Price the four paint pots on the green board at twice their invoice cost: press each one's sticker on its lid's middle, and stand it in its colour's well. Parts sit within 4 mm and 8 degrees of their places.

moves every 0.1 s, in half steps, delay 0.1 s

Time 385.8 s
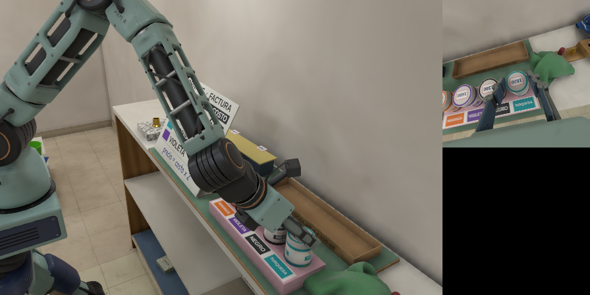C527 R542619389559574533550499413056e454509413

R500500500500500500510
R500500500500500500504
hold
hold
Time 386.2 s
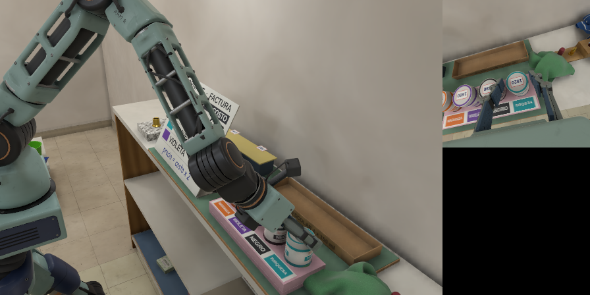C527 R542619389559574533550499413060e454509413

hold
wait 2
R500484500
R497464498500500500520
R482444492
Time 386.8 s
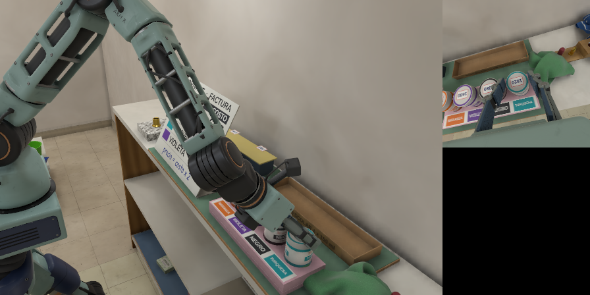C527 R542616389559574533549499413060e452507413

R468434483
R457432475e451464497
R452438471e452468495
R458452477
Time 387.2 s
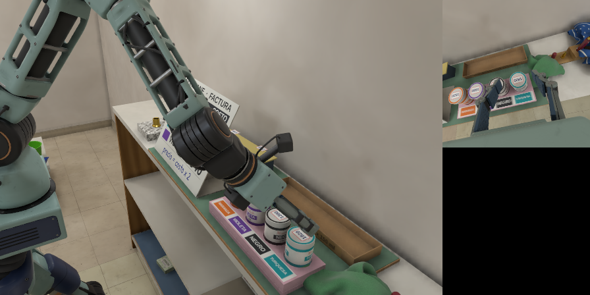C527 R535602384559574533549499413080e441499412

R470466484
R485484491
hold
hold
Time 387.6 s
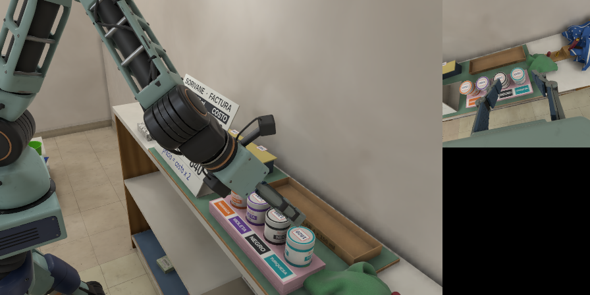C527 R529596381559574533549499413080e436496411

hold
hold
hold
hold
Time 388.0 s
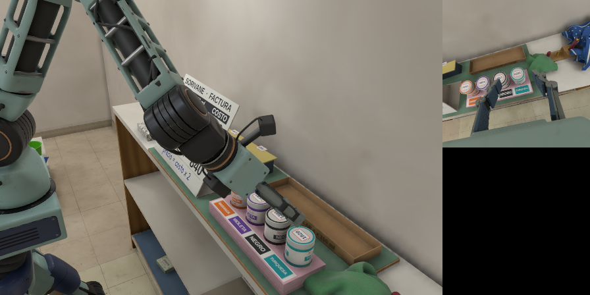C527 R529596381559574533550499413080e437496411

hold
hold
hold
hold
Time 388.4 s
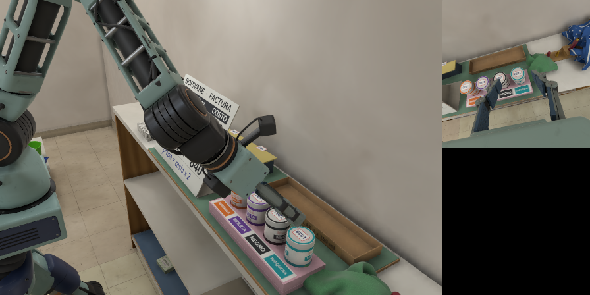C527 R529596381559574533550499413080e437496411

done
